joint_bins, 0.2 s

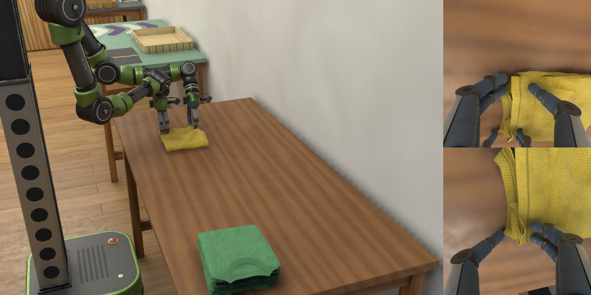R joints -37 6 92 25 -75 128, 427 73 20, 2 -11 -99, -6 -99 11, 42, tips 0 -30 146, 12 29 146, -12 29 147. L joints -9 18 73 46 -88 95, 558 52 21, -3 -11 -99, -8 -99 11, 34, tips 0 27 146, 12 -24 147, -12 -25 147. Torso joints 671. Base. Camera 62 -1904 876, 27 86 -43, 95 -31 -3

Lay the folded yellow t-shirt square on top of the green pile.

128 127 129 126 127 128 68 128 130 128 128 126 128 128 127 128 129 129 126 132 128 127 53 128 126 128 128 130 128 128 130 128 128 128 128 128
